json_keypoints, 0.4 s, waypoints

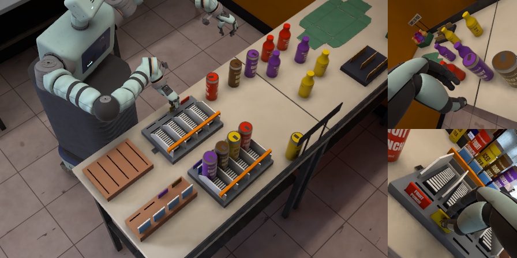R 490 5 53, 5 2 -100, 97 -23 4, 0, tips 13 35 104, 18 46 105, 4 46 104. L 551 343 213, 0 0 -100, -83 -56 0, 23, tips 13 -22 104, 20 -57 105, 5 -57 105. Base. Camera 1129 -915 1511, -29 49 -82, 86 51 0
{"right": {"points": [484.8, 3.0, 172.9, 480.6, 7.7, 52.6, 500.0, 3.1, 53.4], "thumb": [13.5, 34.6, 103.9], "index": [17.7, 46.4, 104.6], "middle": [4.5, 45.7, 103.6]}, "left": {"points": [550.7, 342.6, 332.7, 533.4, 330.6, 212.7, 568.9, 354.5, 212.8], "thumb": [12.6, -21.7, 104.4], "index": [20.3, -57.2, 105.3], "middle": [5.3, -57.0, 105.5]}, "base": [0.0, 0.0, 0.000]}

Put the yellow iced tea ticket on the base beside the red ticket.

{"right": {"points": [484.6, 2.7, 164.9, 480.6, 7.4, 44.6, 500.2, 2.7, 45.5], "thumb": [13.6, 48.3, 98.2], "index": [17.1, 39.8, 102.0], "middle": [4.4, 39.4, 100.2]}, "left": {"points": [550.5, 341.3, 333.2, 533.4, 329.5, 213.1, 568.8, 353.3, 213.3], "thumb": [12.2, -20.9, 103.9], "index": [20.3, -57.1, 105.3], "middle": [4.6, -57.3, 105.2]}, "base": [0.0, -0.1, 0.000]}
